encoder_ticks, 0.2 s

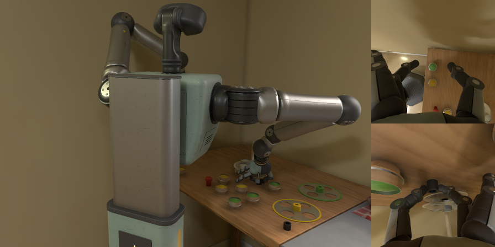R joints 89 59 -122 126 -33 -43 36, 504 -221 22, 55 12 -83, -18 98 2, 20, tips 0 -20 144, 23 97 134, 0 17 146, -23 97 134. L joints 148 21 -138 122 -73 18 -40, 498 276 299, 24 44 -87, 87 -49 0, 59, tips 0 40 145, 23 -101 131, 0 -38 147, -23 -102 129. Torso joints 719. Base. Camera -836 -468 582, 88 41 -22, 42 -91 1
3056,2717,662,3481,1668,1557,2463,20,0,-20,144,23,97,134,0,17,146,-23,97,134,3735,2292,478,3438,1217,2252,1590,59,0,40,145,23,-101,131,0,-38,147,-23,-102,129,719,0,0,2048

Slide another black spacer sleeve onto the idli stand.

3055,2717,662,3481,1668,1557,2463,5,0,-12,141,23,100,131,0,5,141,-23,101,130,3735,2292,478,3438,1217,2252,1590,60,0,40,146,23,-104,128,0,-38,147,-23,-102,129,719,0,0,2048
